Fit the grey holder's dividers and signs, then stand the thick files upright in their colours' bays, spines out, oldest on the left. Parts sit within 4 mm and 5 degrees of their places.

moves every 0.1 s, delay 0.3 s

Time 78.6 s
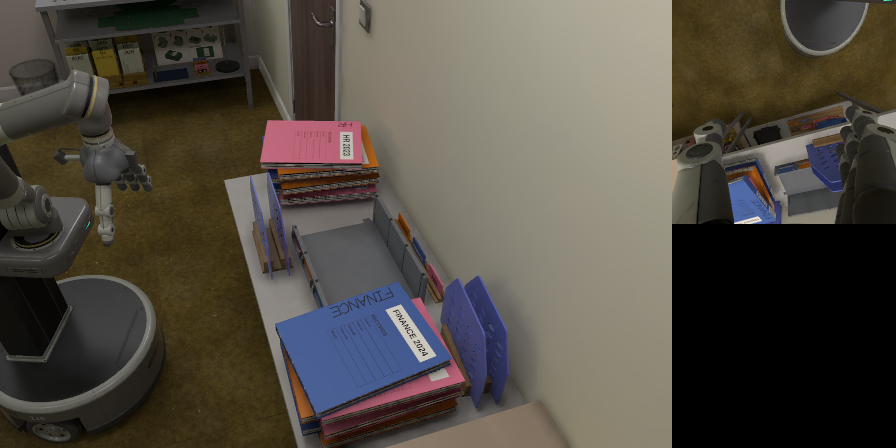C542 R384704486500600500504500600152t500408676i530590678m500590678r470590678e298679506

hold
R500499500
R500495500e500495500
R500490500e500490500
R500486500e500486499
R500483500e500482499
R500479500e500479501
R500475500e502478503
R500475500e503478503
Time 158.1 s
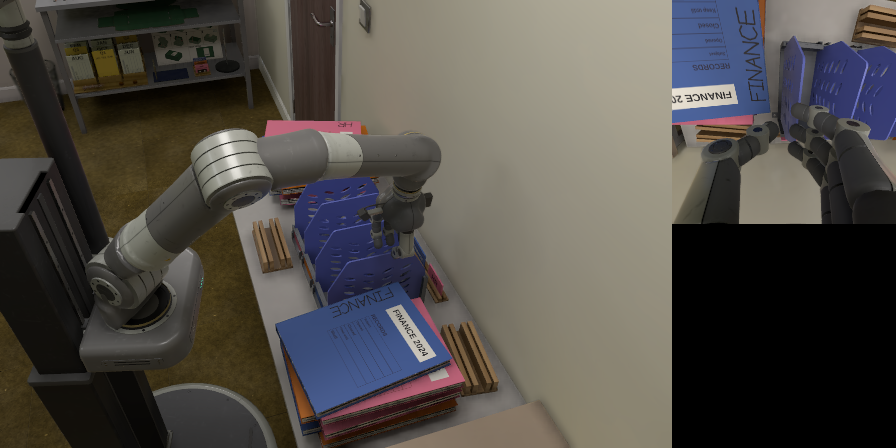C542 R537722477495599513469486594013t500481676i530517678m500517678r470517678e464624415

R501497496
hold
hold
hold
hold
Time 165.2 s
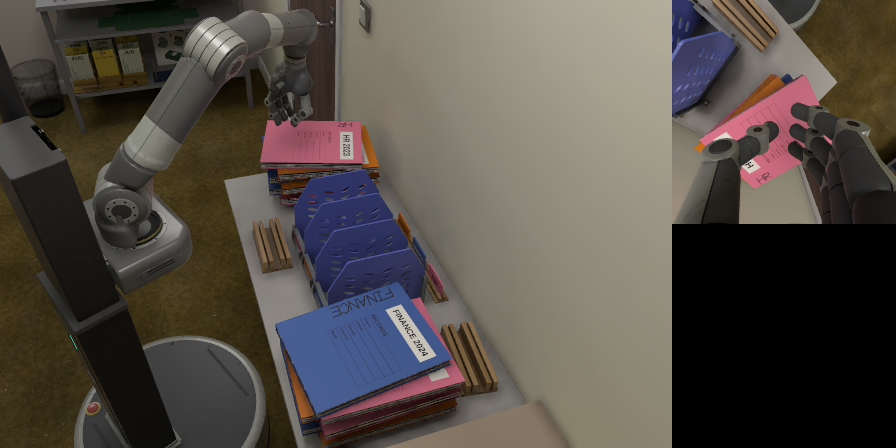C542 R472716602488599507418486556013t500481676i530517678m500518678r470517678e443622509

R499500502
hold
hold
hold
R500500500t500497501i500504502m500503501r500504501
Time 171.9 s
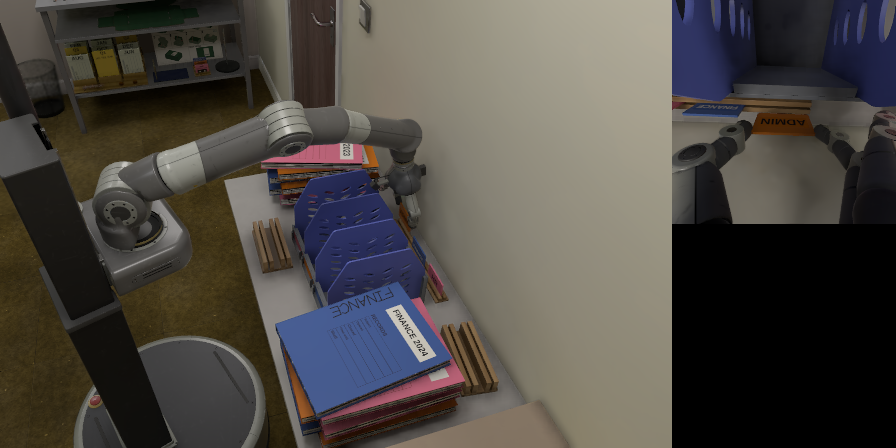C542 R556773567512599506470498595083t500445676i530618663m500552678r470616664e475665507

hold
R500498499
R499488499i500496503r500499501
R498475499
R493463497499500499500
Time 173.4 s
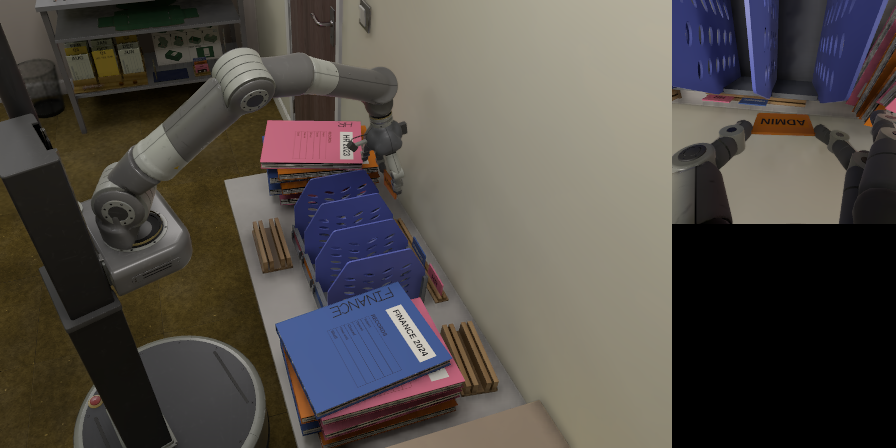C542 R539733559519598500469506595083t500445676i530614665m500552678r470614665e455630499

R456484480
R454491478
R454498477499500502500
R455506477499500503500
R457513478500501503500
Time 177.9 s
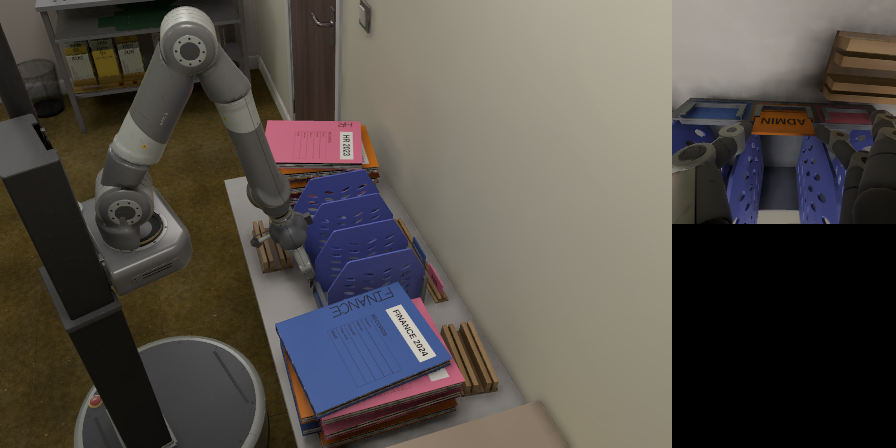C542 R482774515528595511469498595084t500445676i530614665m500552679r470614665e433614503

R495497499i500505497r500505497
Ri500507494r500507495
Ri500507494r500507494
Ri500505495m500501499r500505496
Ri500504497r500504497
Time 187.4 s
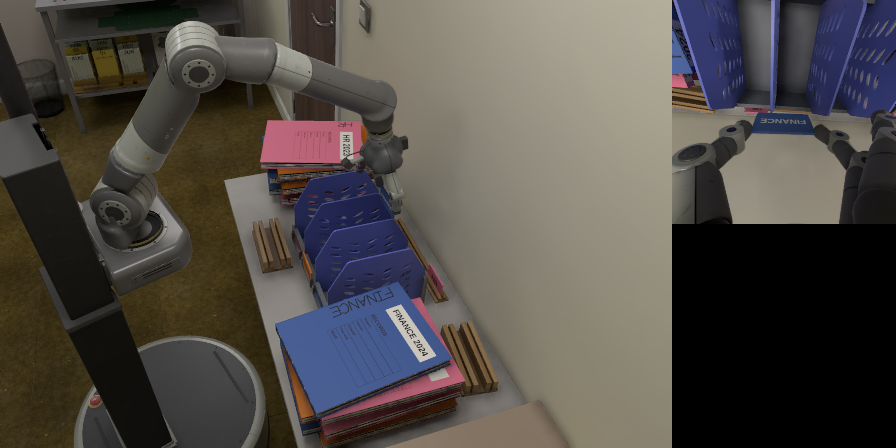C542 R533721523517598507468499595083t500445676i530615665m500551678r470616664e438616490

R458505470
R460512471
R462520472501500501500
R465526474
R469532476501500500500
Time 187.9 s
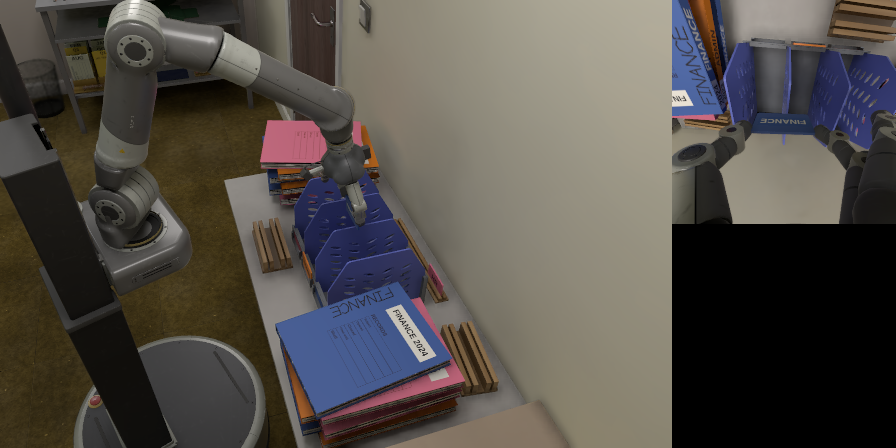C542 R510719507517598507468499595083t500445676i530615665m500551678r470616664e415605487

R473537478501500499500
R477542481500501498500
R481545484500501498500
R486547487501500498500
R490547489501501497500
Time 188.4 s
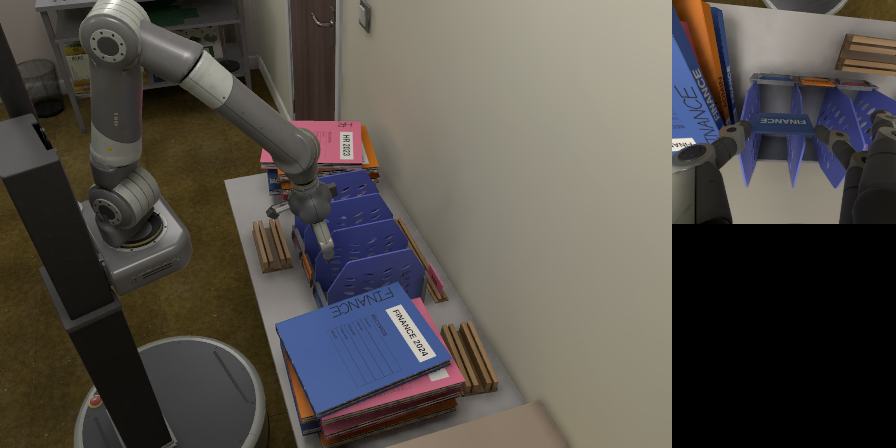C542 R493736494518598509468497595083t500445676i530615665m500551678r470616664e406603486

R495541492500501497500
R500533496500500497500
R503522500
R504512502
R503505502
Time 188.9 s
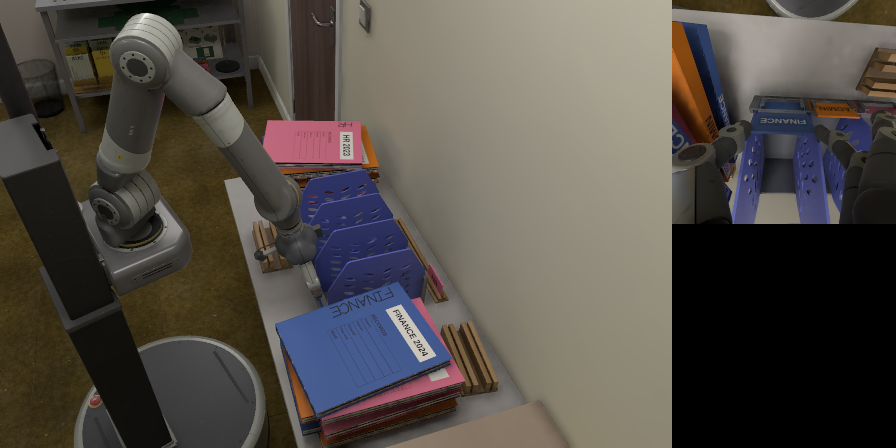C542 R488761488523597510469498595083t500445676i530615665m500551678r470616664e420608478

hold
R501500499
hold
hold
R501503501
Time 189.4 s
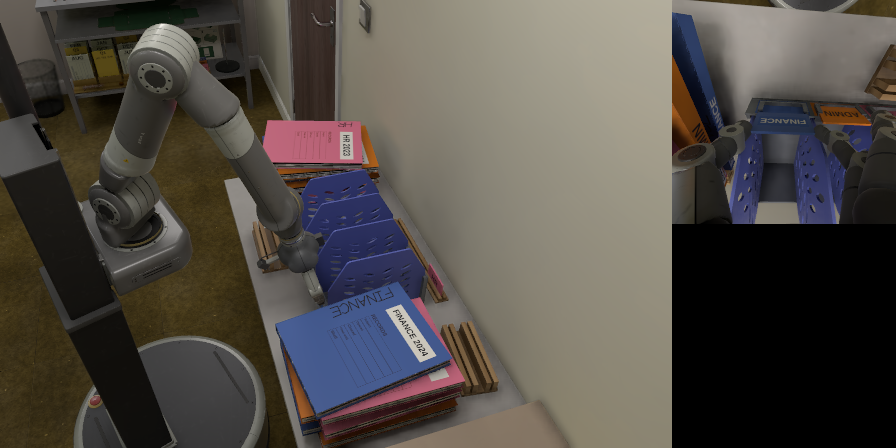C542 R489766488524597510468498595083t500445676i530615665m500551678r470616664e428611475

R503506502501501499500
R503507501
R502506500
R502504501
R503502501
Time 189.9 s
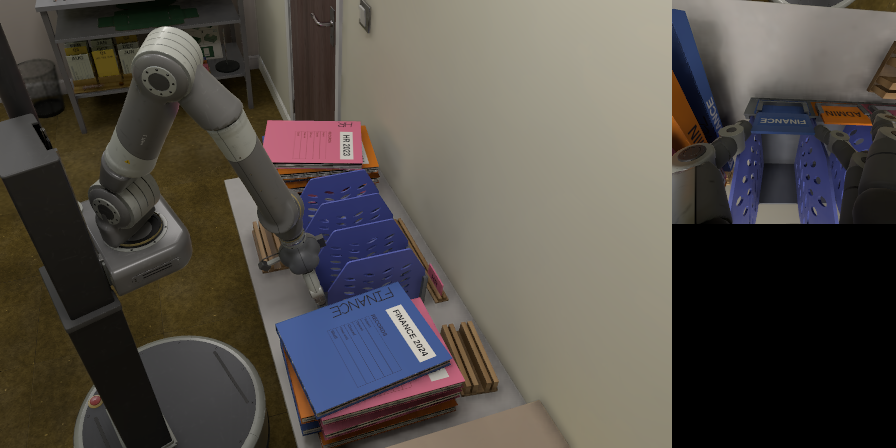C542 R490768488524596511469497595083t500445676i530615665m500551678r470616664e429612475

R502503501
R501504500
R500505500
R500506500
R500507500
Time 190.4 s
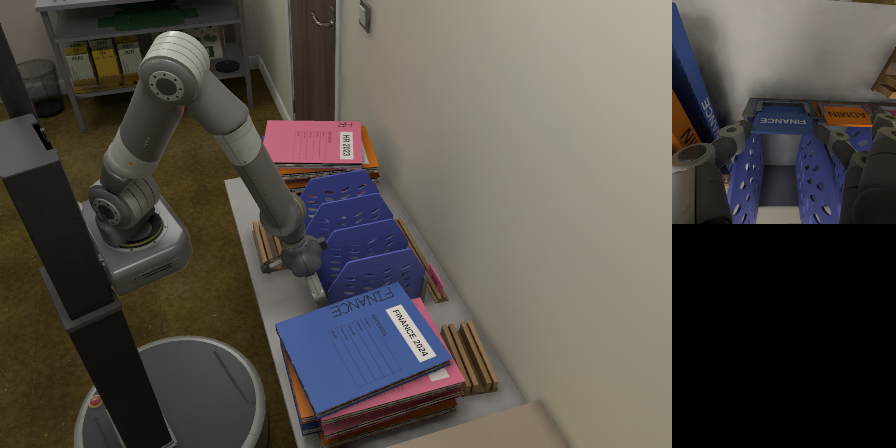C542 R491770489524596511469497595083t500445676i530615665m500551678r470616664e432614474

R501507500
R500505500
hold
R500500500
hold
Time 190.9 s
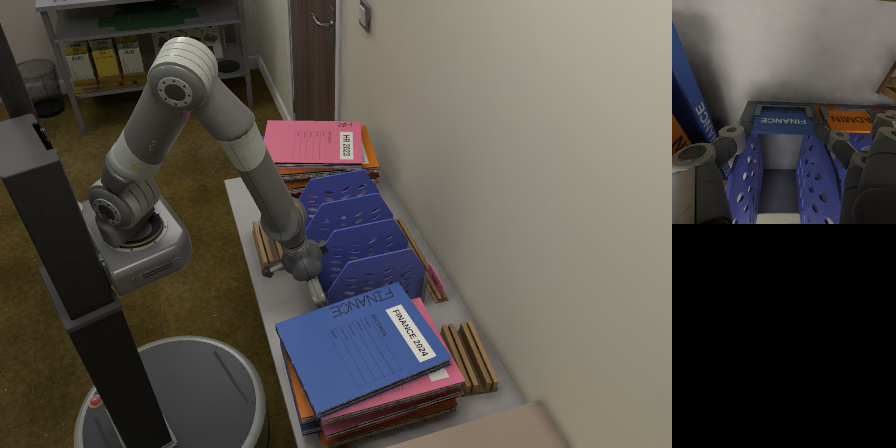C542 R491774489525596511469497595083t500445676i530615665m500551678r470616664e436616473

Rt500502500m500497500r500499500
Rt500501500m500499500r500499500
Rt500499500m500501500r500501500
Rt500498500m500502500
Rt500498500
Rt500498500
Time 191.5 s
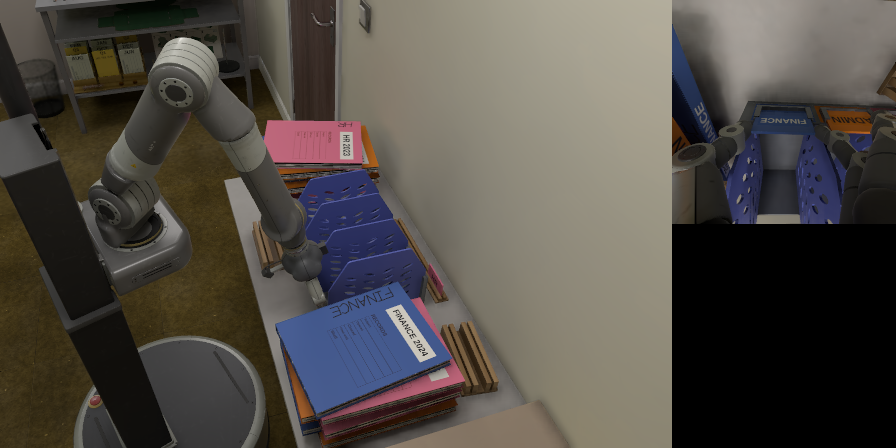C542 R491774489525596511469497595084t500445676i530615665m500552678r470615664e436616473

R499499500
R497498499
R495497499t500499500i500502499m500501500r500501499
R497497499t500501500i500506496r500505496
Ri500507494
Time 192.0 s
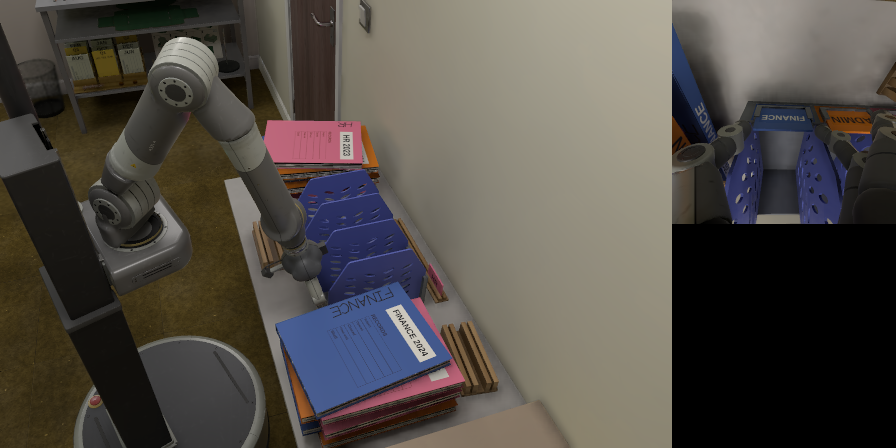C542 R491774489525596511469497595087t500443676i530615665m500553678r470616664e436616473

R500500500i500505495m500501500r500508493
Ri500505496r500505496
R500498500i500503497r500504496
R500487500
R500473500i500505496
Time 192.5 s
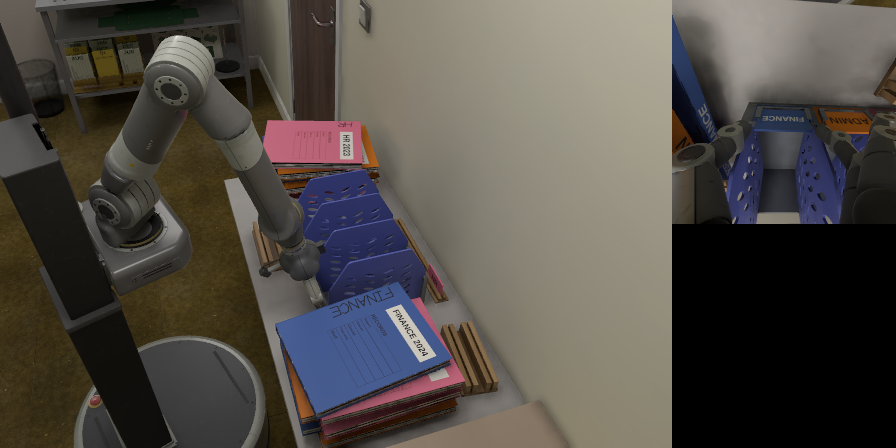C542 R490773488525596511469497595088t500443676i530619662m500554678r470621660e434615473

R499460500
R499451500
R500448500i500505496
R501448500
R502449500i500502498
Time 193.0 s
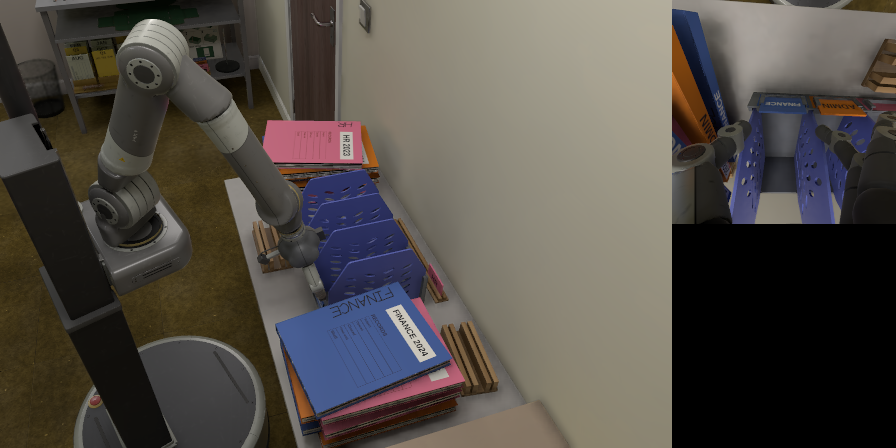C542 R490759488525596511469497595088t500443676i530622660m500554678r470624657e423609476

R507452501501500501500t500499500m500501500
R525467503501500502500
R543485503502500503500
R553499503502500504500
R553505504t500499500m500501500
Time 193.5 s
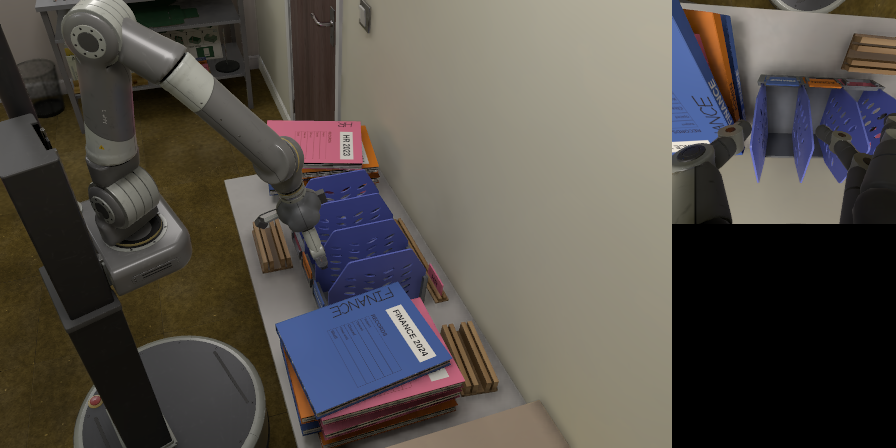C542 R492731489525596511469497595088t500443676i530625657m500555678r470625657e400602486

R552506506501500501500
R552507506501501501500
R552508507500501502500
R551508510500501502500
R550509514500501501500
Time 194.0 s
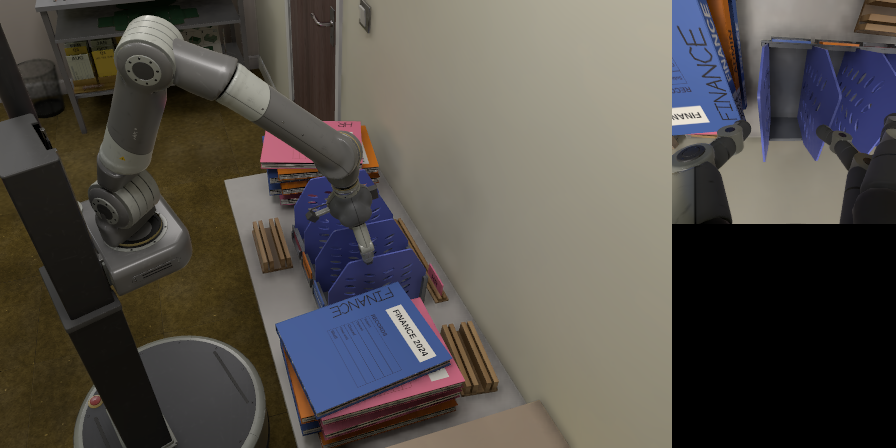C542 R520731491519597513470493595090t500442676i530625657m500555678r470625657e422608477

R548511516499501501500t500499500m500501500
R545515519499501501500
R543520523499501501500
R538527522498500501500
R534533522497499501500
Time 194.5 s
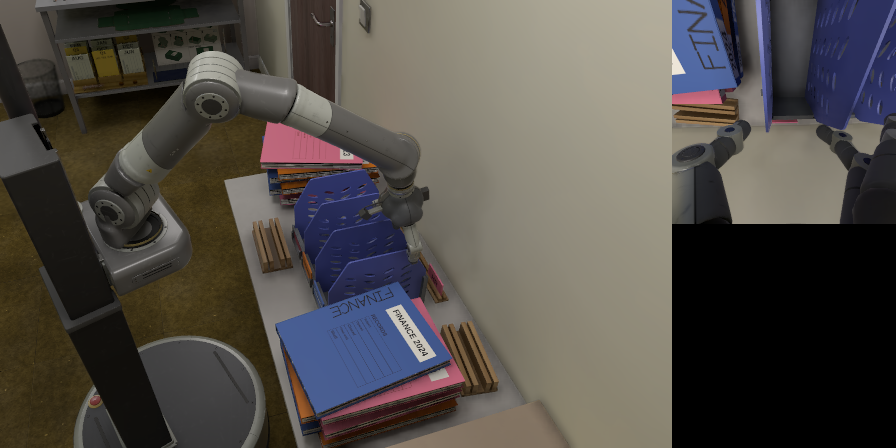C542 R548737498514598512472492596090t500442676i530625657m500556678r470625657e448624477

R530538519497499500500
R527542515497499500500
R522545510497499500500
R516546506498498500500
R509538503
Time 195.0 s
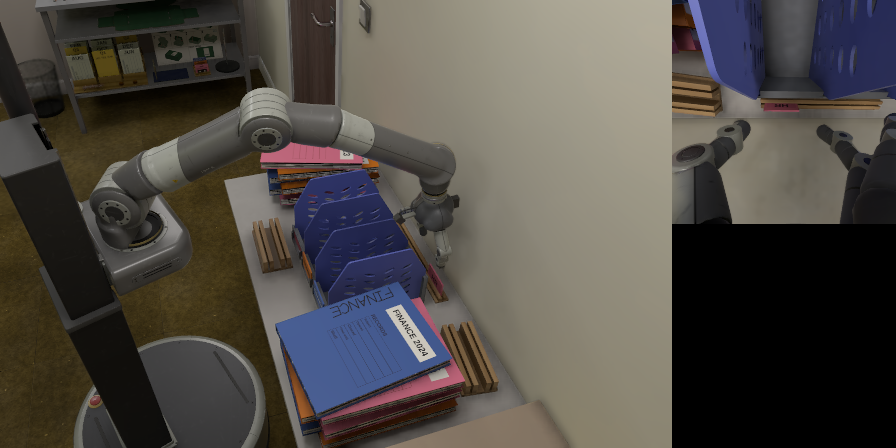C542 R567755509510599508472495596091t500442676i530625657m500556678r470625657e468647486

R503527500
R500514500500500499500
R499505500
hold
R500500500
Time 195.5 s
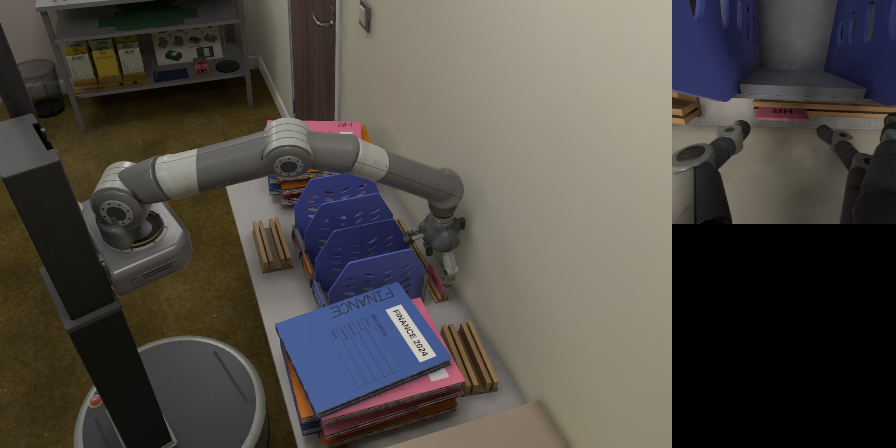C542 R573775512509599506470497595091t500442676i530625657m500556678r470625657e478666491

hold
hold
R499507499
R499514499
R500517499
R500514500
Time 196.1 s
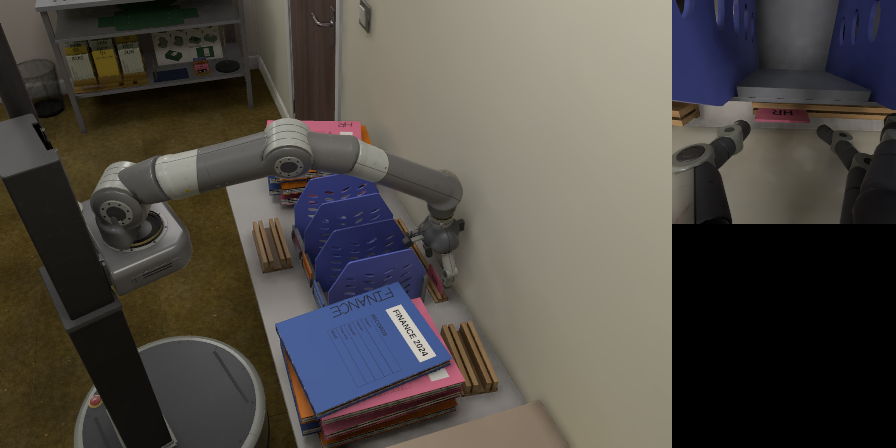C542 R573775512510599506470498595091t500442676i530625657m500556678r470625657e478667491

R499508500
hold
hold
Rt500504500m500496500
Rt500503500i500499501m500495500r500499501
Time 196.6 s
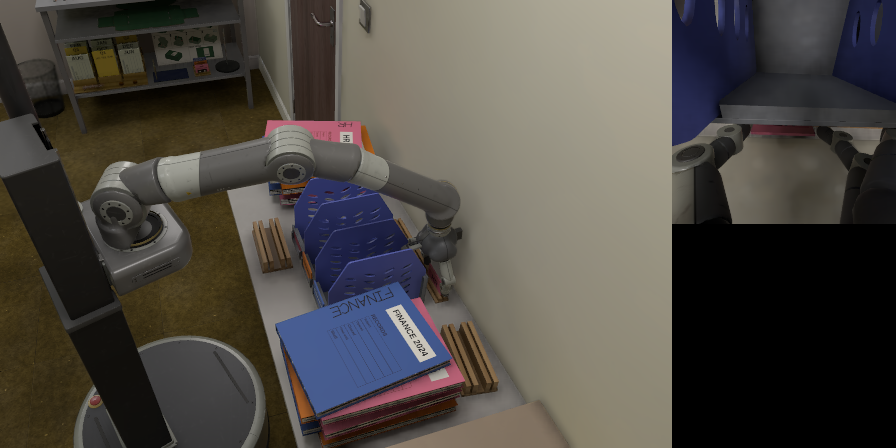C542 R573782511509599506470498595091t500442676i530625657m500556678r470625657e479670491

Rt500510500i500495504m500484499r500495505
Rt500502500i500499500m500497500r500500501
Rt500507499i500496503m500491499r500496503
Rt500509499i500493506m500488499r500494505
Rt500506499i500492506m500490499r500492507
Ri500492506m500492499r500494504
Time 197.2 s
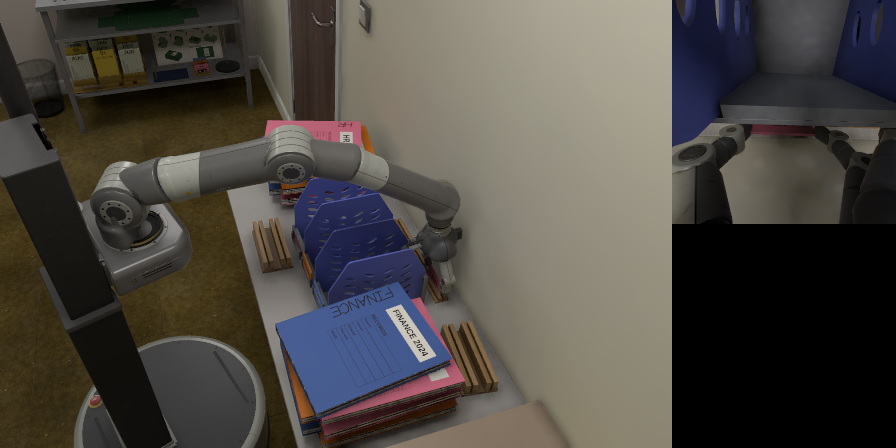C542 R573782511510599506470498595083t500445676i530622659m500551678r470623659e479670491

Rt500504500i500492505m500494500r500497502
Rt500503500i500493505m500496500
Ri500496503m500497500r500499500
R500498500t500502500i500502499m500497500r500501499
R500490500i500506496m500498500r500503498
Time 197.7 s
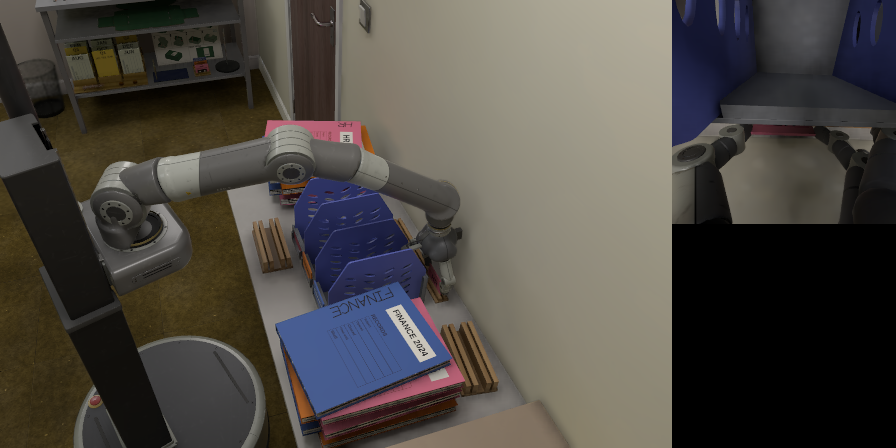C542 R573782511510599506470498595082t500446675i530612666m500551678r470612667e479670491

R500481500t500501500i500508495r500506496
R500478500i500507495r500505496
R500480500i500505496r500504497
R500488500t500502500i500504497m500496499
R500495500i500505496r500500499
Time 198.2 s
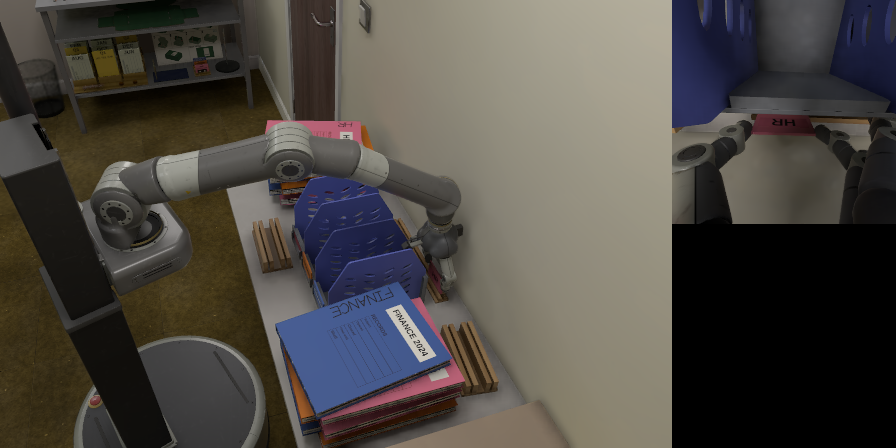C542 R573778511510599506470498595083t500445676i530614665m500552678r470615665e478668491

Ri500504496m500496500r500499500
Rm500497500r500499501
Ri500502498m500498500
Rr500501500
R500498500t500501500i500506495r500501499
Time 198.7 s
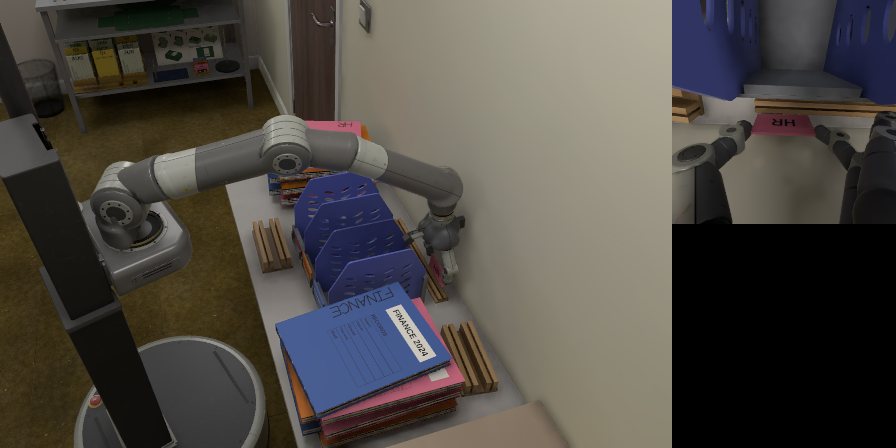C542 R573772511510599506470498595083t500445676i530619662m500552678r470617663e477665491

R499487501r500503497
R497473502499500500500t500502500r500503497
R490462507499500499500m500497500
R482456512498500499500r500504496
R476454516498500499500i500502498
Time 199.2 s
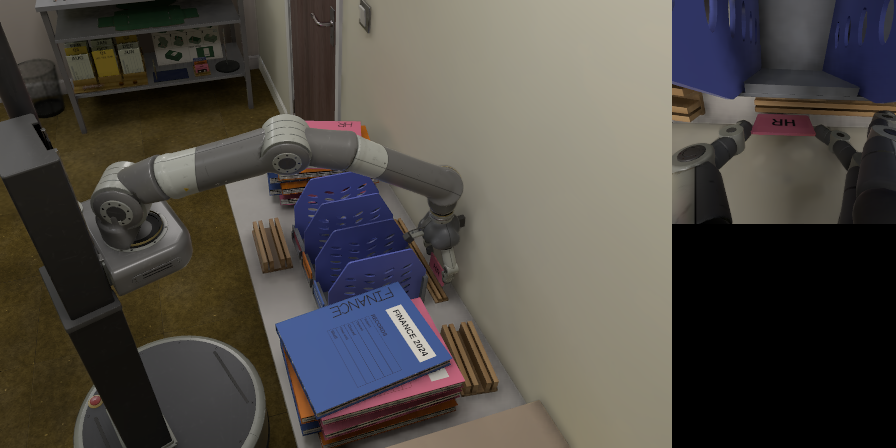C542 R573770511510599506470498595084t500445676i530618663m500552678r470617664e476663491

R474455517
R471458517499500500500r500505496
R467460517498500500500
R463462516
R460465514499500500500
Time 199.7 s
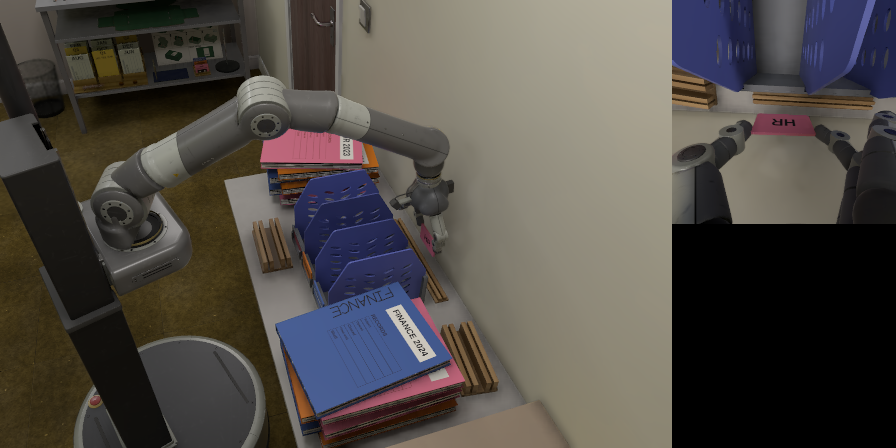C542 R563747518512599503470501595084t500445676i530617663m500552678r470615665e465642493

R457469511
R454473510500500500500
R451478507499500500500
R449482504
R447489503
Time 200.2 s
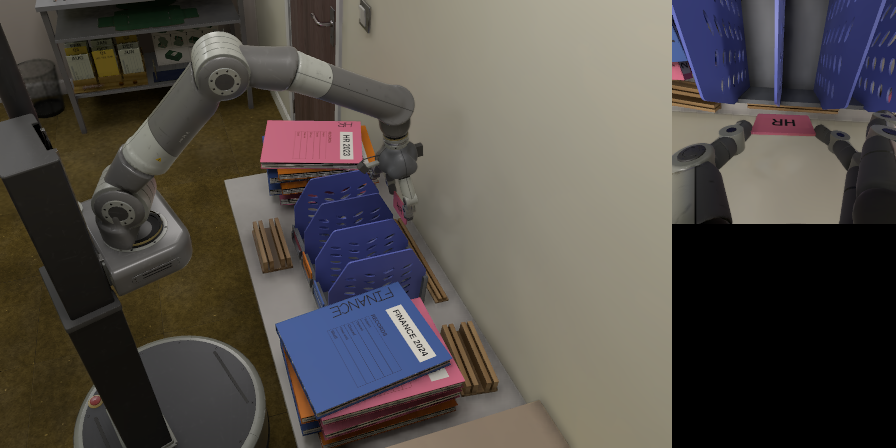C542 R542727526514599501470503595084t500445676i530616664m500552678r470619662e445621496

R446495501499500502500
R447503500
R448510500500501502500
R449517502
R452524504
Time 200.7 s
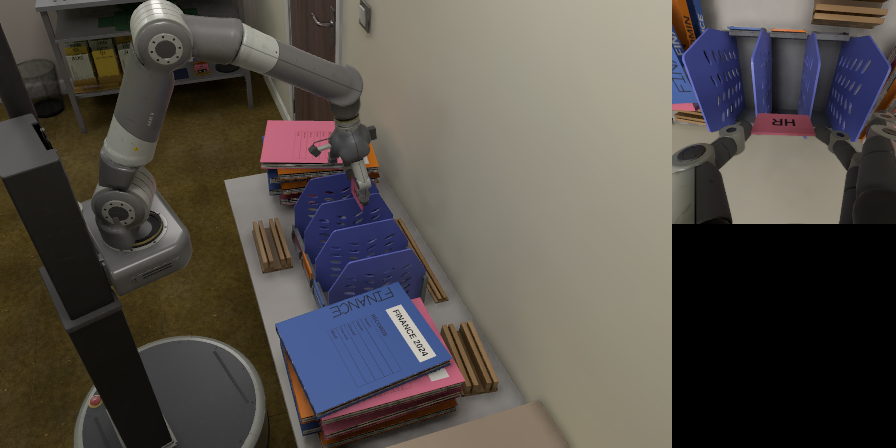C542 R513718528515599500470505595084t500445676i530616664m500552678r470620662e420607495

R458531507501499501500
R463536510502499501500
R469541513503500499500
R473544516503500498500
R478546517503499497500
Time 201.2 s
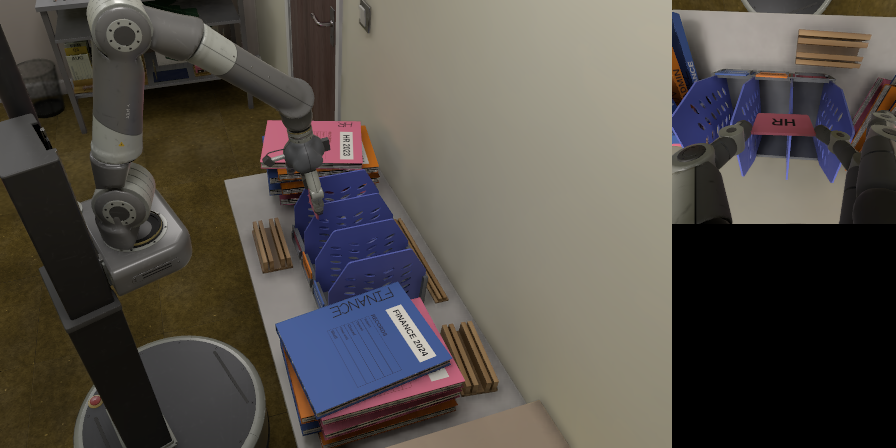C542 R486730530514599500471504595084t500445676i530616664m500552678r470620662e405603495

R483546517504499496500
R488539513504499496500
R493531509503499495500e519510519
R498524507502499496500
R502516504
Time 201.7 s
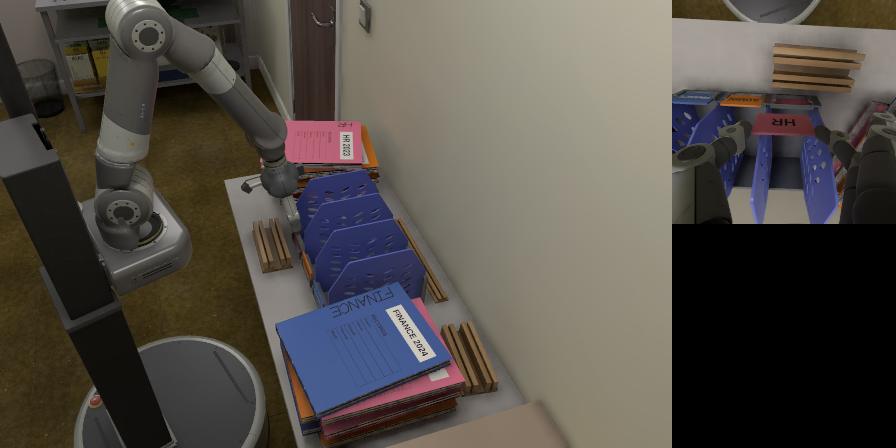C542 R472754538518598506470500595084t500445676i530616664m500552678r470620662e414605500

R504508502
R503503500501500499500
R501501500
hold
hold
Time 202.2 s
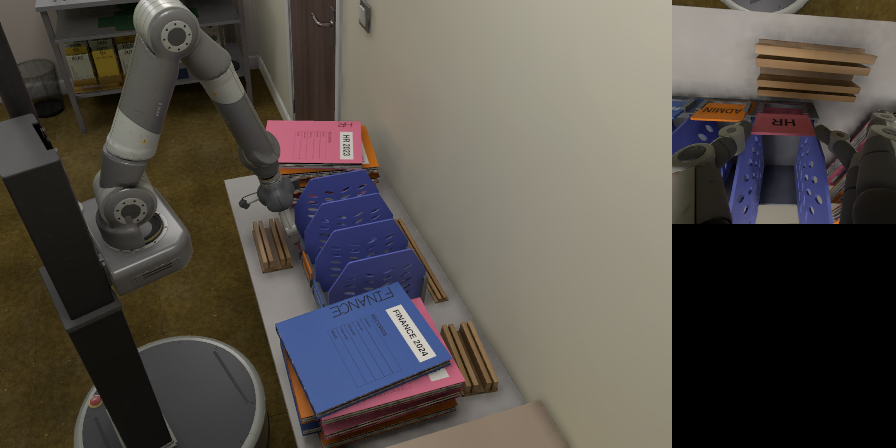C542 R471766542522597509469499595084t500445676i530616664m500552678r470620662e422610509

hold
R502504500
R504507501501499500500
R504508501
R503506500
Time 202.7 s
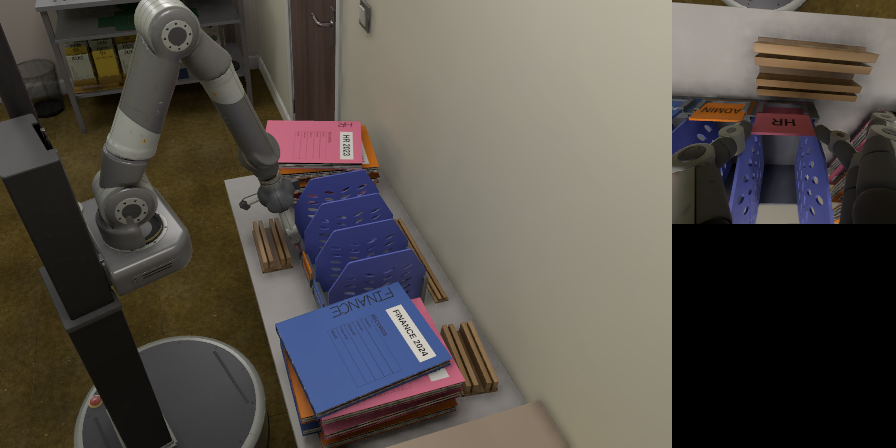C542 R471766542523597509469498595084t500445676i530616664m500552678r470620662e422610510

R503504501500500499500
R503503501
R501504501
R500506500
R500508500
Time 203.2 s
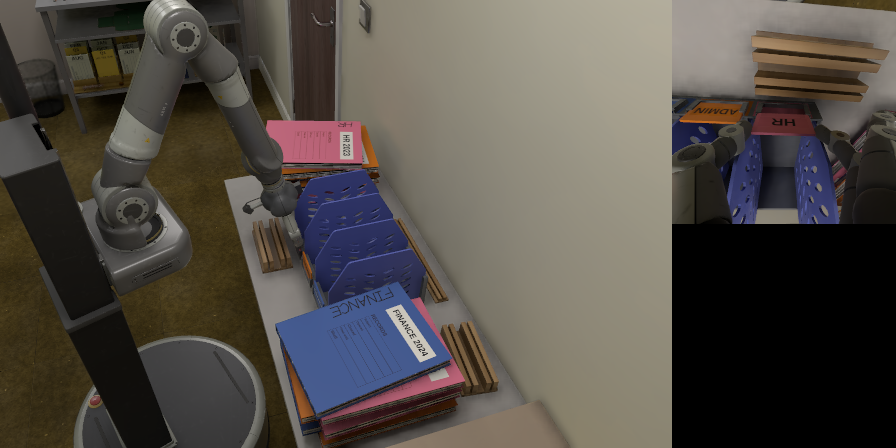C542 R473770542523597511468497595084t500445676i530616664m500552678r470620662e425612514

R501507500i500505496
R501504500
Rr500502498
hold
hold
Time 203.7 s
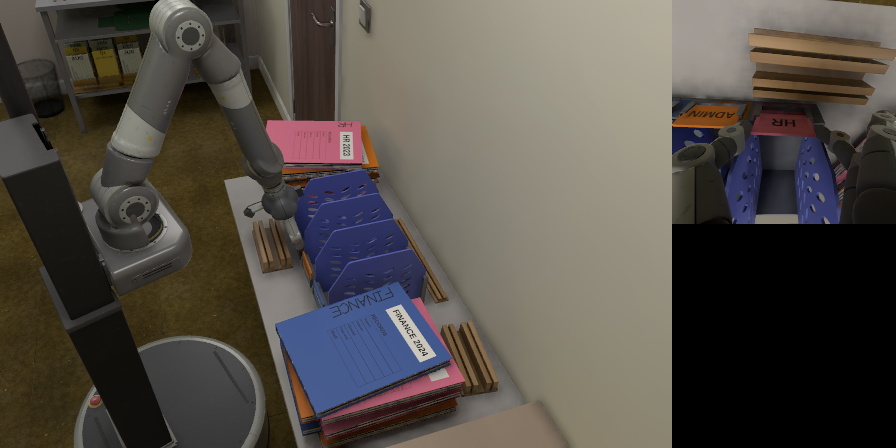C542 R474773542524597510468498595083t500445676i530617664m500552678r470620662e426614519

Rt500501500m500499500r500502499
Rt500501500m500499500r500501499
Rt500498500i500499500m500502500r500501499
Rt500497500m500502500
hold
hold
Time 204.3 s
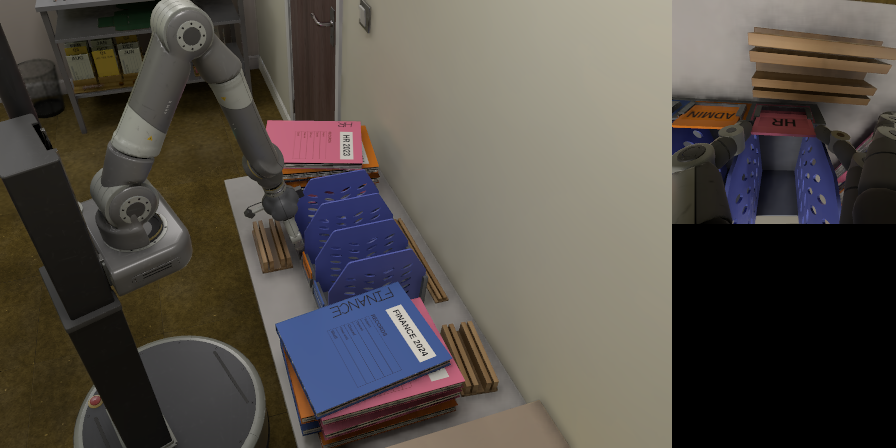C542 R474774542524597511468498595084t500445676i530621660m500552678r470619662e426614519

R498499500t500499500i500501500
R496497499
R495497498i500501500m500501500r500502498
Ri500502498r500504497
Rt500501500r500504496
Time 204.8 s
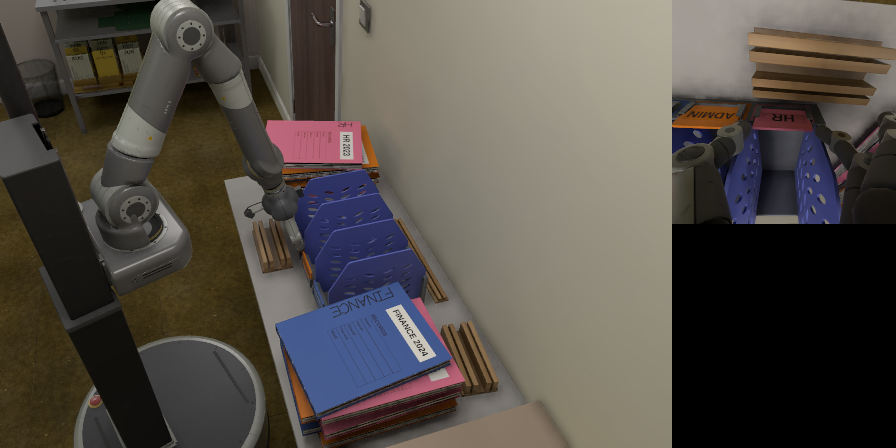C542 R474773542524597511468497595088t500443676i530621660m500554678r470619662e426614519

Ri500504496r500503497
Rr500502498
R500495500
R500485500i500503497
R500474500
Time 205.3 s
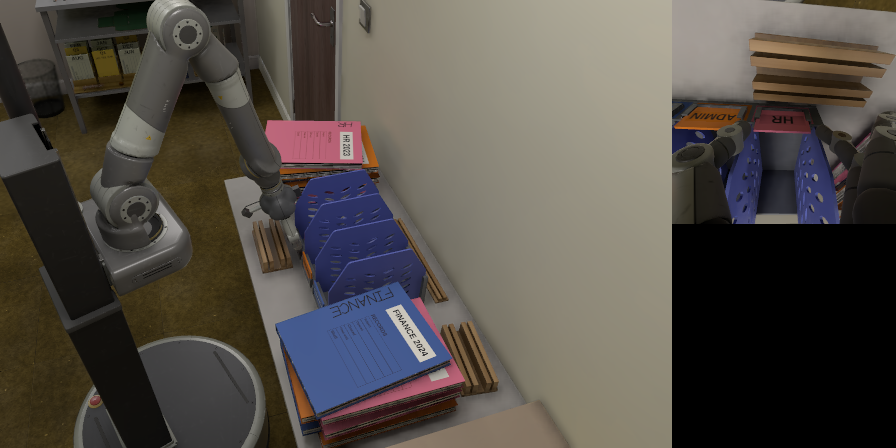C542 R472773542524597511468497595088t500443676i530620661m500554678r470623658e424614519

R500465499e481484461
R500464500i500503497e475485469
R500471501e478490480
R500481501i500503497e485494488
R500491500i500503497e493497494
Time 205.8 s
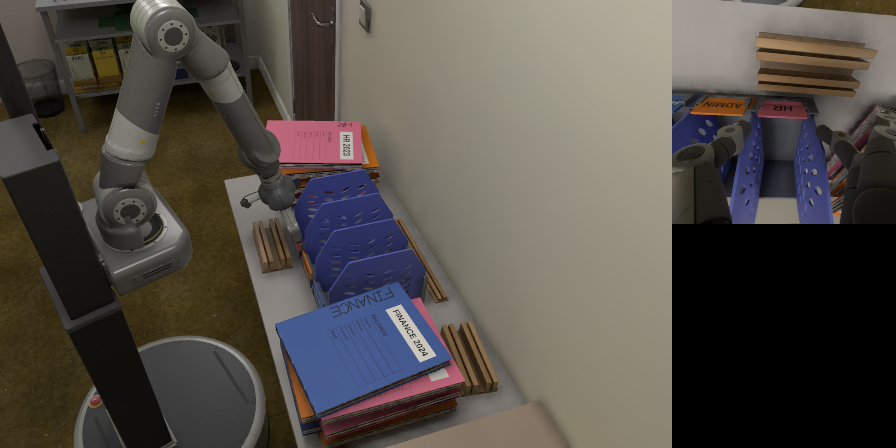C542 R473762542524596510468498595088t500443676i530619662m500554678r470624657e419608506

Ri500503497e499499498
hold
Ri500505496
hold
Ri500506495
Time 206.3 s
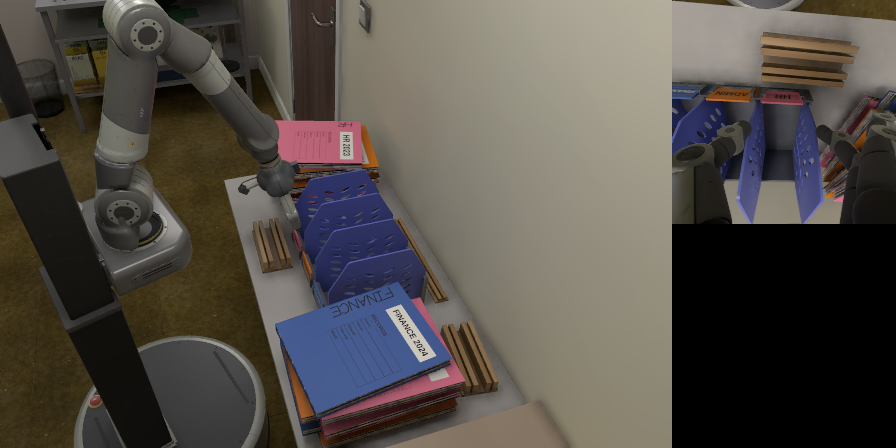C542 R472753542524597511468498595088t500443676i530616664m500554678r470624657e412605500

Rt500499500i500502498m500501500
Rt500491503i500495504m500509502r500493506
Rt500479504i500489509m500521503r500481514
Rt500471501i500482511m500525501r500474517
Rt500477499i500477512m500521499r500474515
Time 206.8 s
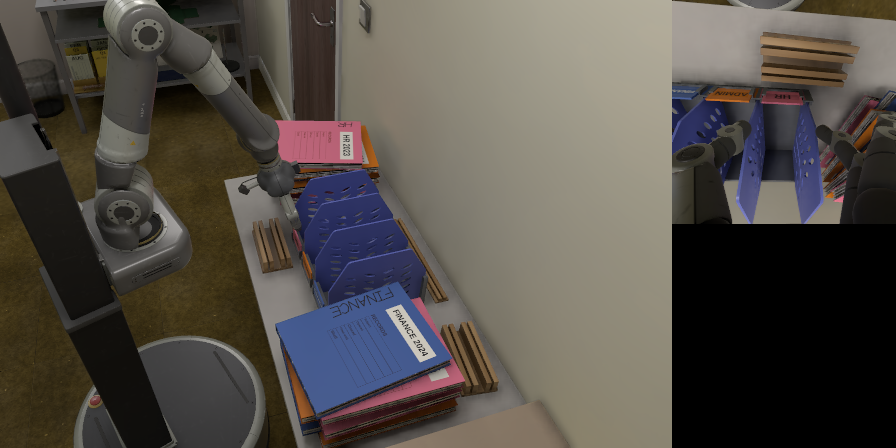C542 R472753542524597511468497595088t500443676i530620661m500555678r470624657e412605500

Rm500512498
Rt500492498i500490504m500510498r500491504
Rt500493498
Rt500496498
R501495501t500498499
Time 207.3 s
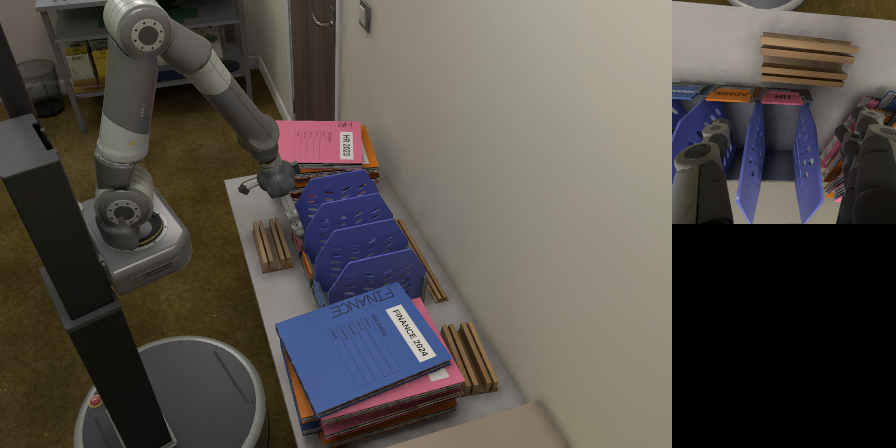C542 R472753542524597511468497595148t500413678i530594677m500584679r470594677e412605500

R503482503499500501500
R503468503
R501456501
R499454499
R498463498501500500500
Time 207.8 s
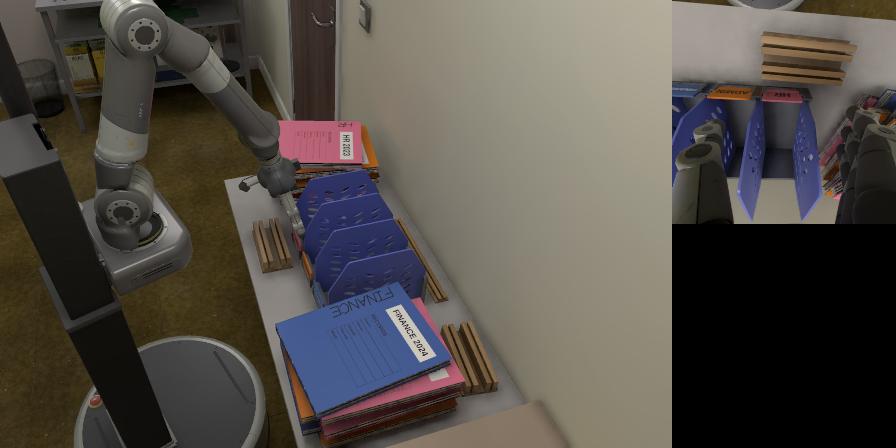C542 R473749542523597510468498595152t500408676i530591678m500591678r470591678e409604498

R498476498501500500500
R500488499
R500496500
hold
hold
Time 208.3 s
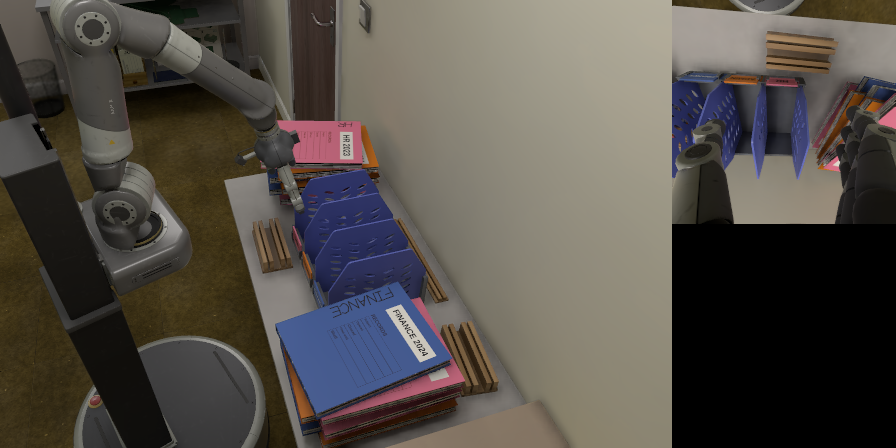C542 R472729542524597511468497595152t500407676i530591678m500591678r470591678e390601494

B499500497
B497500489
B493500477
R500499498 B488500463
R500499498 B485501451
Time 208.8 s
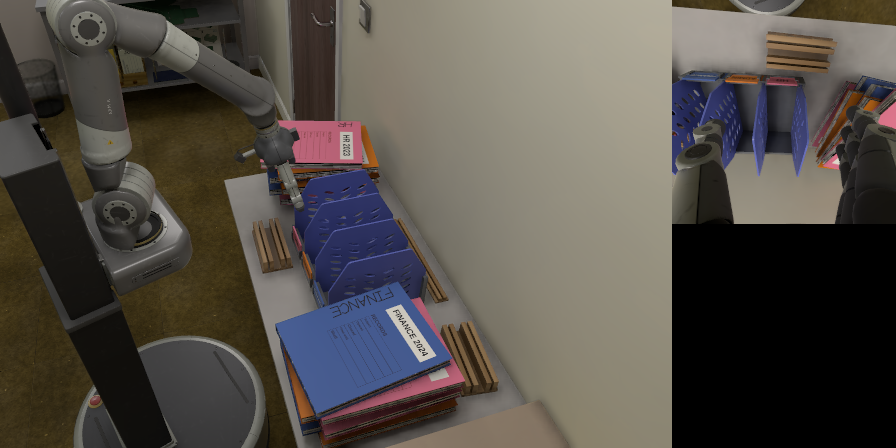C542 R472728542523597511468497595152t500407676i530591678m500591678r470591678e389601494

B482501441
B479501435
R500500499 B477501431
B477502428
B478502427
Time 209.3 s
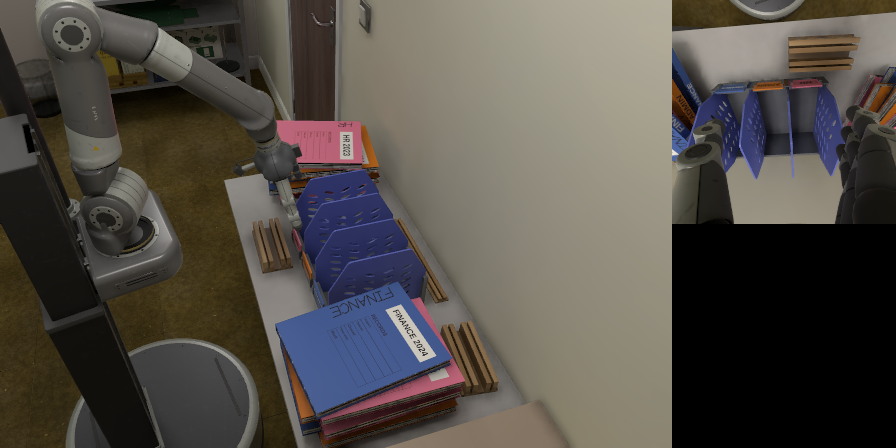C542 R475728522525597507483497599152t500407676i530591678m500591678r470591678e385601488

B479502432
B480501439
B482501446
R500500501 B485501455
B489501466
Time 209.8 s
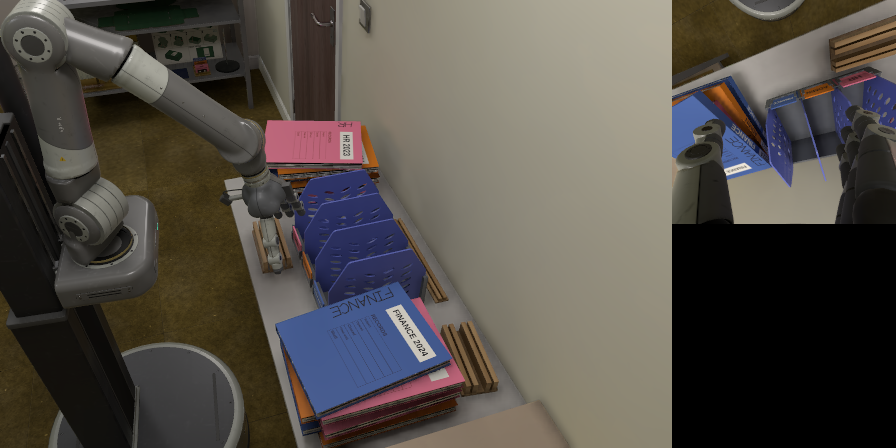C542 R471728486526597500511497599152t500407676i530591678m500591678r470591678e375601479

B494500480
R501500501
R501500501
hold
hold
